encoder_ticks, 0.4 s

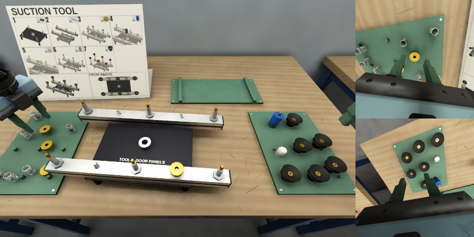R joints 126 74 -78 116 -79 106 -131, 419 -381 1017, 0 0 -100, 9 100 0, 46. L joints 117 67 -88 99 89 -91 99, 504 409 909, 0 1 -100, 92 -39 0, 47. Torso joints 383. Base. Head 0 50. Camera 200 0 1281, 65 0 -76, 0 -100 0
3486,2891,1156,3369,1146,3252,556,46,3383,2806,1052,3174,3063,1009,3178,47,383,0,0,2048,2047,2615

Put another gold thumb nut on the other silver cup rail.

3486,2891,1156,3369,1146,3252,556,46,3336,2807,1043,3174,3039,1060,3183,47,383,0,0,2048,2047,2615
